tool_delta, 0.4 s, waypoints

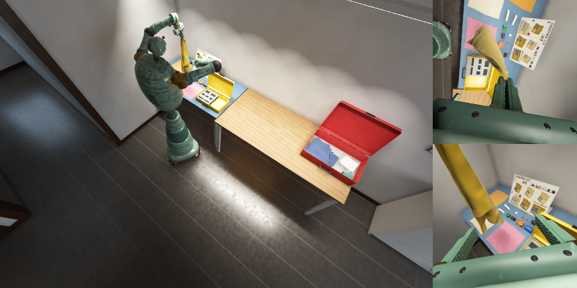R -196 1164 1704, -20 51 83, 97 0 23, 110. L -332 1000 1864, 22 94 27, 56 -34 76, 3. Base. Camera 1720, 1 86 52, 100 -1 0

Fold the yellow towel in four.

R499500499500500500500 L499500499500500500498 B501439500
